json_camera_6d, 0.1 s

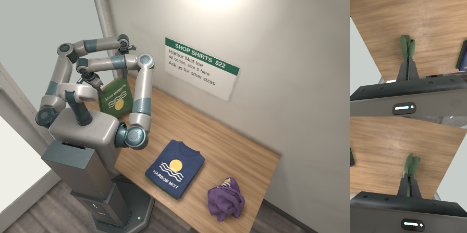R -489 -145 1348, 6 51 86, -82 -47 33, 8. L -361 -286 1466, -14 72 68, 82 47 -33, 5. Base. Camera 1319, 4 -63 -78
{"right": {"position": [-0.489, -0.145, 1.348], "rotation": [-0.570, 0.723, -0.391, -0.820, -0.468, 0.330], "gripper": 0.008}, "left": {"position": [-0.361, -0.286, 1.466], "rotation": [0.559, -0.509, 0.654, 0.818, 0.470, -0.333], "gripper": 0.005}, "base": [0.000, 0.000, 0.000]}

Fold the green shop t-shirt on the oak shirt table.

{"right": {"position": [-0.488, -0.165, 1.323], "rotation": [-0.570, 0.723, -0.391, -0.820, -0.467, 0.331], "gripper": 0.005}, "left": {"position": [-0.359, -0.306, 1.442], "rotation": [0.559, -0.509, 0.655, 0.818, 0.469, -0.334], "gripper": 0.005}, "base": [0.000, 0.000, 0.000]}
